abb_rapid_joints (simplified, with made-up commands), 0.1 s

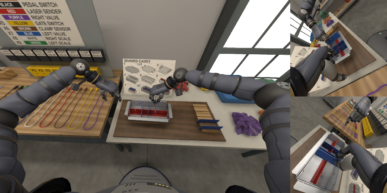R joints 87 36 -98 92 114 -50 -42, 519 -50 920, -2 3 -100, 4 100 3, 0, tips 15 39 124, 24 51 125, 6 51 125, -10 42 56, -22 42 51. L joints 67 55 -62 99 107 -77 -53, 489 202 966, 0 0 -100, 4 100 0, 47, tips 15 -4 124, 15 -89 125, 7 -44 75, -10 -40 66, -21 -39 60. Torso joints 681. Base. Camera 129 2 1391, 68 2 -74, 3 -100 0
T_ROB_R: MoveAbsJ [87.1,36.1,-98.0,92.1,113.6,-49.8,-42.4], v10, fine, tool0;
T_ROB_R: g_MoveTo 0.0;
T_ROB_R: Set_thumb [15.0,38.7,124.3];
T_ROB_R: Set_index [24.3,51.1,125.4];
T_ROB_R: Set_middle [6.0,51.2,125.0];
T_ROB_R: Set_ring [-9.9,42.4,56.0];
T_ROB_R: Set_little [-21.6,41.5,50.7];
T_ROB_L: MoveAbsJ [66.8,55.1,-62.1,99.3,107.3,-77.5,-52.9], v10, fine, tool0;
T_ROB_L: g_MoveTo 47.2;
T_ROB_L: Set_thumb [15.1,-4.1,124.1];
T_ROB_L: Set_index [15.1,-89.0,125.2];
T_ROB_L: Set_middle [6.5,-43.8,74.8];
T_ROB_L: Set_ring [-9.6,-40.3,65.9];
T_ROB_L: Set_little [-21.4,-39.2,59.7];
Set_torso [681.0];
Set_base [0.0,0.0,0.0];

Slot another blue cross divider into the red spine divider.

T_ROB_R: MoveAbsJ [84.8,35.6,-98.3,91.1,112.4,-48.5,-43.6], v150, fine, tool0;
T_ROB_R: Set_thumb [16.1,49.8,120.2];
T_ROB_R: Set_index [22.1,46.1,123.1];
T_ROB_R: Set_middle [5.6,45.9,122.2];
T_ROB_R: Set_ring [-10.1,42.6,55.8];
T_ROB_R: Set_little [-21.0,41.1,51.1];
T_ROB_L: MoveAbsJ [66.8,55.1,-62.1,99.3,107.3,-77.5,-52.8], v10, fine, tool0;
T_ROB_L: g_MoveTo 47.4;
T_ROB_L: Set_thumb [15.1,-3.9,124.1];
T_ROB_L: Set_index [15.1,-89.1,125.2];
T_ROB_L: Set_middle [6.5,-43.8,74.7];
T_ROB_L: Set_ring [-9.7,-40.3,66.0];
T_ROB_L: Set_little [-21.2,-39.4,59.4];
